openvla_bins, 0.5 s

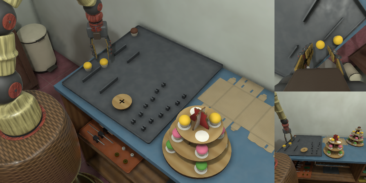R -173 -185 1557, 7 67 74, -100 7 3, 58. Base. Camera 1899, -7 -67 -74

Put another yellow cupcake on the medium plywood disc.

130 148 149 128 128 128 111 128 128 128
